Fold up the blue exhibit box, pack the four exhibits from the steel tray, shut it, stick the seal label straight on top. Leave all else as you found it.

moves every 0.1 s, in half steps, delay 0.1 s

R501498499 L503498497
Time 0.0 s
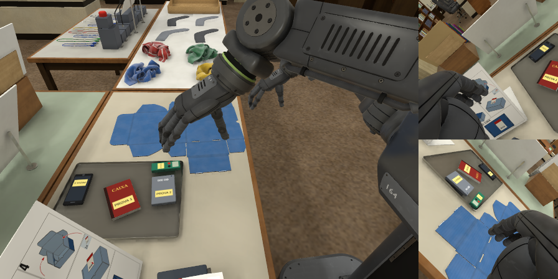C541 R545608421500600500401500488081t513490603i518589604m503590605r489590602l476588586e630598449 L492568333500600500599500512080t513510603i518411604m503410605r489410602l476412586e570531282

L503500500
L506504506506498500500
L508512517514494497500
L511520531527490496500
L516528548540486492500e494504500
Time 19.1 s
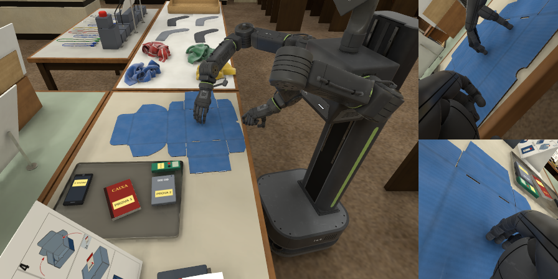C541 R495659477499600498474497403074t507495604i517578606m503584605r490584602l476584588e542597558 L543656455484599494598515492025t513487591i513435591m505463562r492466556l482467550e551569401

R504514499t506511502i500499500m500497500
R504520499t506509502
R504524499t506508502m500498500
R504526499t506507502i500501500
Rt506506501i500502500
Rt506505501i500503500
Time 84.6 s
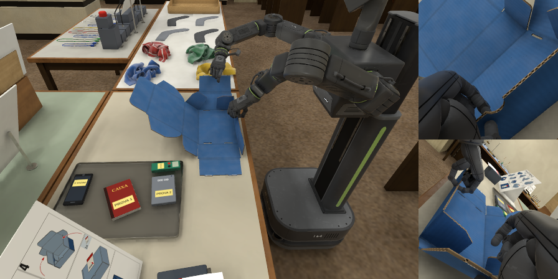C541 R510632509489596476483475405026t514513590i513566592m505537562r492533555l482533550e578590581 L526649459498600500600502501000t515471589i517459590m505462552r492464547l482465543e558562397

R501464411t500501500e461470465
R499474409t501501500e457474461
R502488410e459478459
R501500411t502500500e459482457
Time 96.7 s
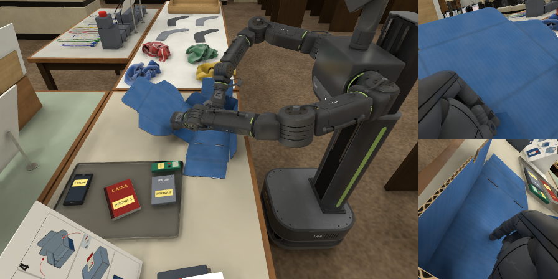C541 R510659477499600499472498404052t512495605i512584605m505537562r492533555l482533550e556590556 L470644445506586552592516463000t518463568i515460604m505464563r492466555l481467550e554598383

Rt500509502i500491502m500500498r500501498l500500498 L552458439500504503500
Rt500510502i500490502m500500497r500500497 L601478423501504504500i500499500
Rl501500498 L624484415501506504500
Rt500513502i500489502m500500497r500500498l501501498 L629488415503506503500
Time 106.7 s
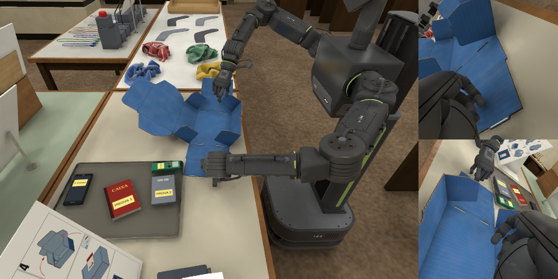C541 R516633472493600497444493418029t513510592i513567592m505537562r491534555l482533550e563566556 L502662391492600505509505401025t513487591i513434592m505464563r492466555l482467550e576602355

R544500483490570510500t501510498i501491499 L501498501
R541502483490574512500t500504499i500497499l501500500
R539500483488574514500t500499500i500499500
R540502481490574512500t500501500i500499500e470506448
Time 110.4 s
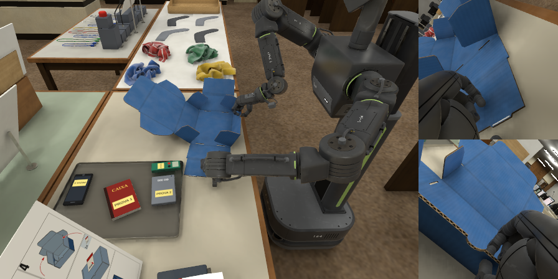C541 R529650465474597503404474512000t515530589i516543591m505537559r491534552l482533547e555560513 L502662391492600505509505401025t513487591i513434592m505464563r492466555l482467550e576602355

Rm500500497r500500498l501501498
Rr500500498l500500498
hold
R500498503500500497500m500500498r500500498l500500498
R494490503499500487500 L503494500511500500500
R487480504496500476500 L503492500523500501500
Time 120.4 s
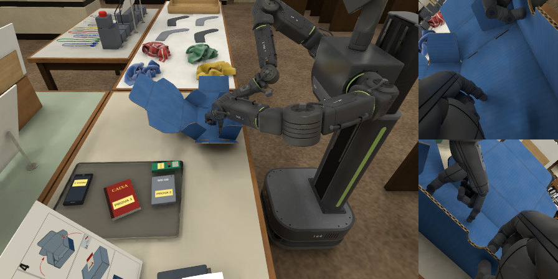C541 R528649476481598498402480493000t515528590i516544591m505538552r492536547l482535543e557560535 L506659455499600501533501406053t512506604i513417605m505464563r492466555l482467550e557595377

Rt499492500i498511500m500499504r500499503l500499502 Lt500497501
Rt499487500i498515500m500500505
Rt499489501i498515500m500500505r500498506l501498505 Lt500496501
Rm500500505r500500504l500499502
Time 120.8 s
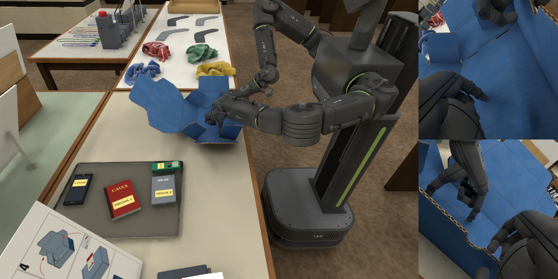C541 R528649476481598498402480493018t514517590i514558591m505538557r492535550l482534545e557560535 L506659455499600501533501406052t513505604i513417605m505464563r492466555l482467550e557595377

Rt499499500m500499504r500500503 Lt500496501
Rm500499504r500500502l500500501
hold
Rr500500502
Rr500500501l500500501
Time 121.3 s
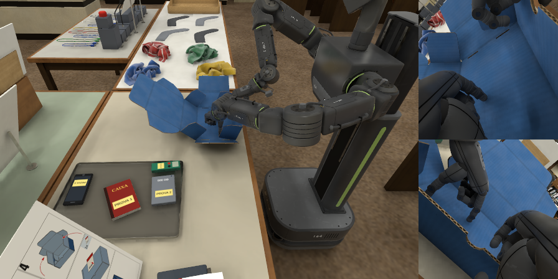C541 R528649476481598498402480493021t513516590i514562591m505537562r492535555l482533549e557560535 L506659455499600501533501406052t513505604i513417605m505464563r492466555l482467550e557595377

Rr500500501l500500501
Rr500499501l500500501
Rl501500502 Lt499496501
R506482500
R513452502e521464510
R507424513502488496500e540456553 Lt499495501
R485410531503470492500e557474612
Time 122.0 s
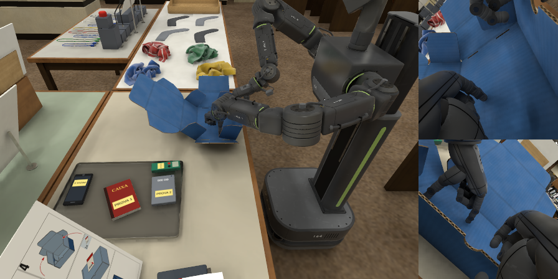C541 R529645476481598498402480492021t513516590i514562591m505537562r492534556l482533550e560556537 L506659455499600501533501406052t513505605i513417605m505464563r492466555l482467550e557594377

R462412547503452486500e566508653
R441418559503438483500e567536657
R428434561503430483500e554552631
R420454555502428484500e532564594
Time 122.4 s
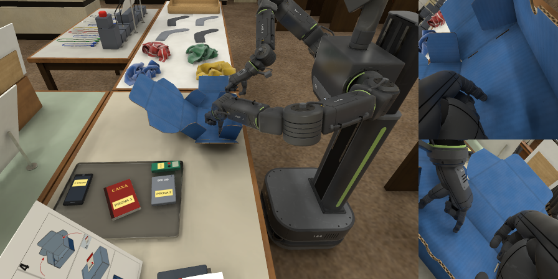C541 R523632483490599497406489467021t513516590i514563591m505537562r492534556l482533550e570558560 L506659455499600501533501406052t513505605i513417605m505464563r492466555l482467550e557594377

R414472546499426487500e506578564
R411486540497426489500
R410494539495426489500
R411498538495426489500
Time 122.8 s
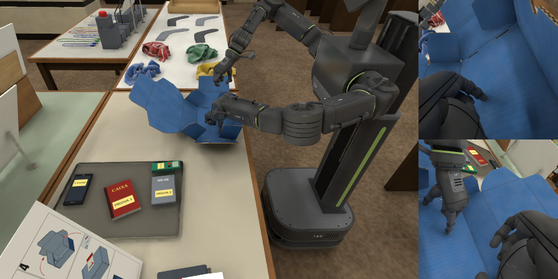C541 R510627491500600496426497433021t513516590i514563591m505537562r492534556l482533550e569571568 L506659455499600501533501406052t513505605i513417605m505464563r492466555l482467550e557594377

R413500536495426489500 Lt499495500
R413502533496426487500
R424502528495434489500
R443502521495448491500e444532418
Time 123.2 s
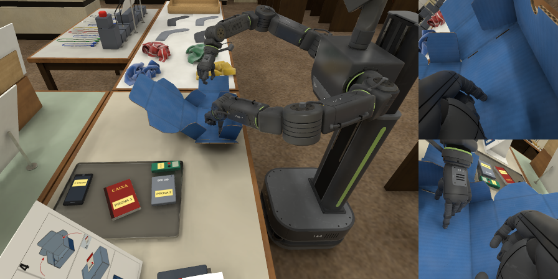C541 R495627497510599496458501409021t513516590i514563591m505537562r492534556l482533550e559583560 L506659455499600501533501406053t513505604i513417605m505464563r492466555l482467550e557594377

R459500515497460494500 Lt499494501
R467502512499468496500
R479514507500470492500e463494409 Lt499493501
R477506508500476497500e468464400
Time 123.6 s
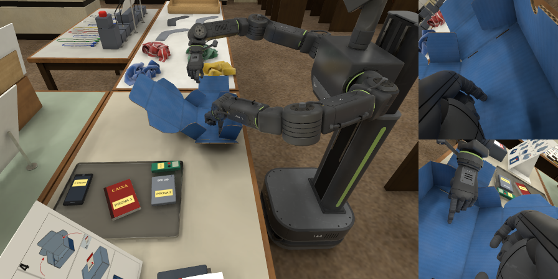C541 R488628500516599496481499402021t513516590i514563591m505537562r492534556l482533550e552586547 L506659455499600501533501406052t513505604i512417605m505464563r492466555l482467550e557594377

R480494508501484501500e479462417
Re490474449 Lt499493502
R493488504
hold
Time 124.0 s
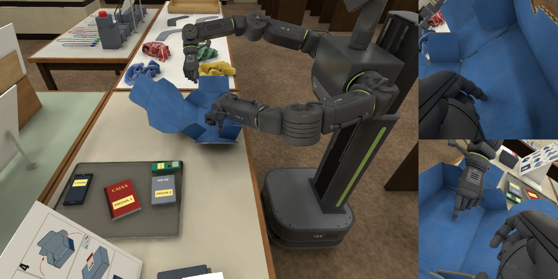C541 R485628501517599498490500401021t513516590i514563591m505537562r492534556l482533550e550580537 L506659455499600501533501406052t513505604i512417605m505464563r492466555l482467550e557594377

hold
hold
Rt500499501i500501502m500500501
Rt501496507i500507508m499501510r500499504l500499501 Lt499493501
Rt502487513i501516513m498510528r499501521l501497511
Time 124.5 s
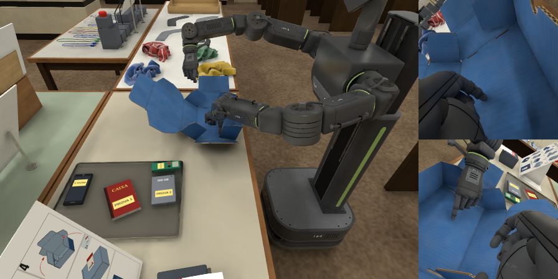C541 R485627501517599498490500401022t513516591i514563592m505537563r492534556l482533550e550580537 L506659455499600501533501406052t513505605i513417605m505464563r492466555l482467550e557594377

Rt500478512i502521511m498535540r497523542l499507531
Rt501478506i504516505m499546533r496546542l495534539
Rt499485501m500539516r498554525l492553526
Rt499494499i502504499m500521502r500532507l492547506
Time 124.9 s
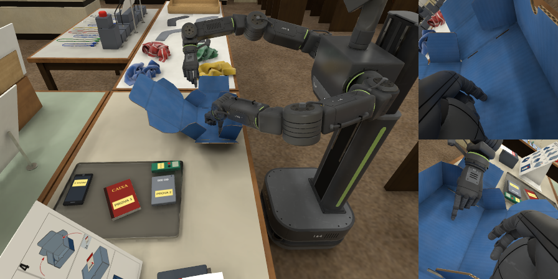C541 R485628501517599498490500401078t514492604i517586605m503578606r488572604l478560592e550580537 L506659455499600501533501406052t513505605i512417605m505464563r492466555l482467550e557594377

Rt498498499m500512499r501515499l499524496
Rt499499500r501507499l501509496
Rm500504500l502504498
Rl500503498
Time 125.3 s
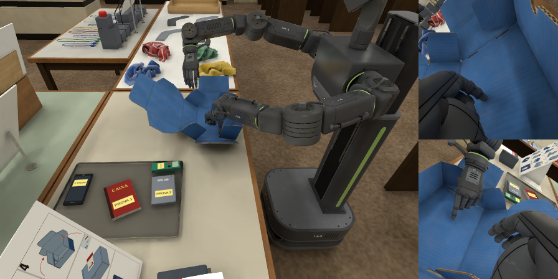C541 R485628501517599498490500401081t513489603i517589604m503589605r490588603l476585587e550580537 L506659455499600501533501406052t513505605i513417605m505464563r492466555l482467550e557594377

hold
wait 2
Lt498493500
hold
hold
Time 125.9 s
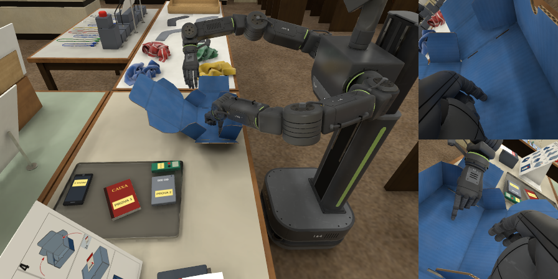C541 R485628501517599498490500401081t513489603i517589604m503590605r490590602l477585587e550580537 L506659455499600501533501406052t513505604i512417605m505464563r492466555l482467550e557594377

Lt499493501
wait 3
Lt499492502
hold
hold
Lt500492501
hold
hold
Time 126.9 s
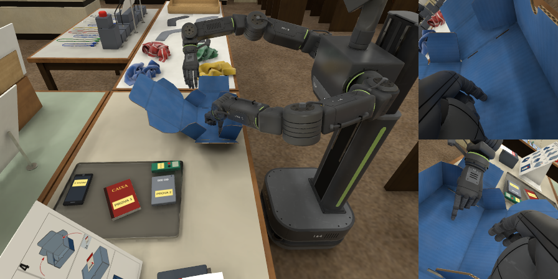C541 R485628501517599498490500401081t513489603i517589604m503590605r490590602l477585587e550580537 L506659455499600501533501406052t513505604i513417605m505464563r492466555l482467550e557594377

hold
hold
hold
hold
Lt500492502
Lt501492502
hold
Lt501493501
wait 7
R500522500t500509501i500491501m500495500r500495500l500495503 Lt501493501
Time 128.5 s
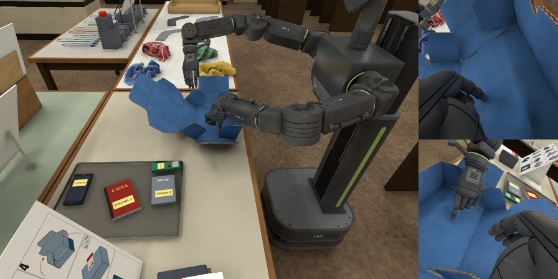C541 R485628501517599498490500401081t513489603i517589604m503590605r490590602l477585587e550580537 L506659455499600501533501406052t513505605i513417605m505464563r492466555l482467550e557594377

R496546498500498500500
R494562497t500508501
R496564498t500506500i500494500m500495500r500496500l500497501
R499558499t500506500i500495500r500496500l500498501 Lt502493501
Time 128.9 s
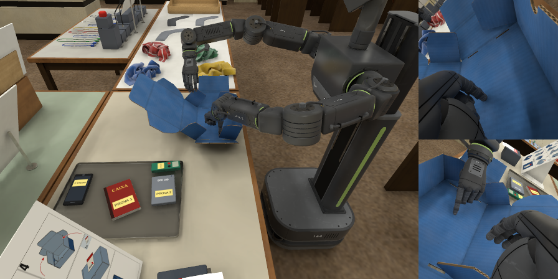C541 R484636501517599498491500400070t513499604i517579605m503584605r490584602l477580590e548586536 L506659455499600501533501406052t513505604i513417605m505464563r492466555l482467550e557594377

R501548499500500500500t500506500i500494500m500495500r500496500l500497501
R501534499t500506500i500494500m500495500r500496500l500493502
Rt500506500i500494500m500495500r500496500l500491501
R503506500t500505500i500495500m500495500r500496500
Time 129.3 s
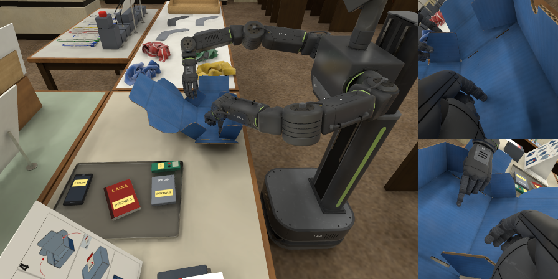C541 R483642500517598498491500400056t513506604i517571605m503578605r490579602l477573592e548590535 L506659455499600501533501406052t513505604i513417605m505464563r492466555l482467550e557594377

Rt500505500i500495500m500495500r500496500l500495500
Rt500505500i500495500m500495500r500496500l500495500 Lt502493502
Ri500495500m500495500r500496500l500494500
Rt500504500i500495500m500495500r500496500l500495500
